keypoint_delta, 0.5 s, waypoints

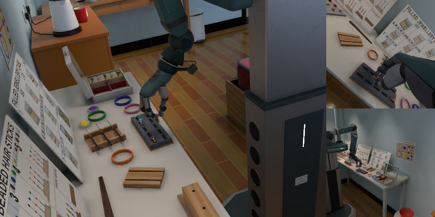R -92 533 962, 0 100 0, -94 0 -35, 7, tips 15 35 124, 23 58 125, 6 58 125. Base. Camera 615, -7 47 88, 99 14 0

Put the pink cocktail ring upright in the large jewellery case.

R382495488497500498505500503t500503500i501500500m500499500 B501500500
